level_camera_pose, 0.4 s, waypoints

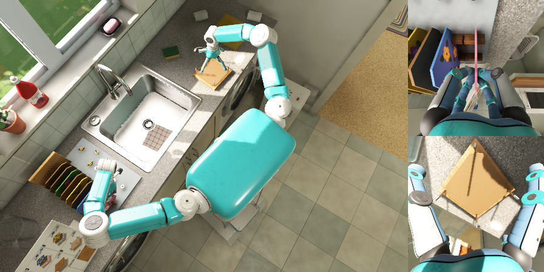R 15 1315 951, 0 100 -1, 65 0 76, 126, tips 0 -92 110, 93 0 110, 0 91 111, -92 0 110. L -494 1293 196, -28 87 -42, 92 36 13, 3, tips 0 8 122, 8 0 123, 0 -8 123, -8 0 122. Base. Camera 1438, -2 93 35, 100 3 0
R504829488500600499565500576126t500500500i500500500m500500500r500500500 L377823299472587458592536513003t500500500i500500500m500500500r500500500 B500500500

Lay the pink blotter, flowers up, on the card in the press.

R495822468486598487557519580126m500502498r499500499 L387807313482590460592530525000t500485490i478500485m500523483r522500485
